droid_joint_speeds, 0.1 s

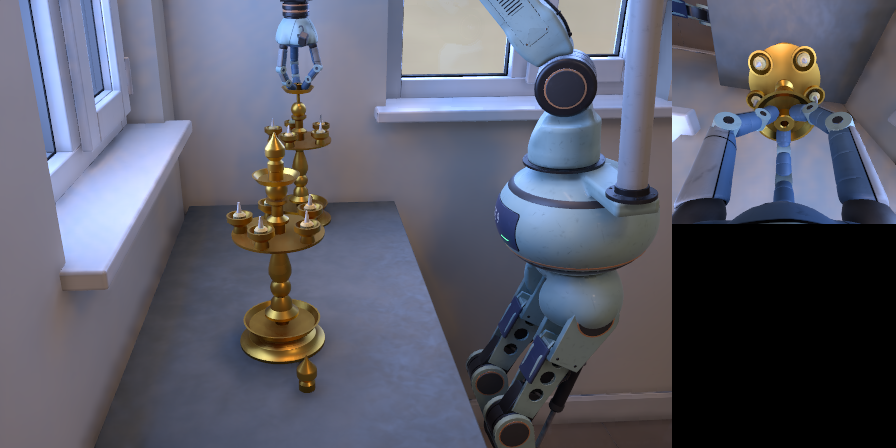R joints 22 29 74 1 71 -1, 530 -211 339, 0 -2 -100, 94 -35 0, 18, tips 0 -15 145, 15 7 145, -17 9 146. Torso joints 308. Base. Camera 525 1345 648, -5 -92 -39, -100 5 -1

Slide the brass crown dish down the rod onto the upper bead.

[0.00, 0.02, 0.04, 0.00, -0.06, 0.00, 0.98, 0.000, 0.000, 0.000, 0.000, 0.000, 0.000, 0.000, 0.000, 0.000, 0.000, 0.000, 0.000, 0.00]
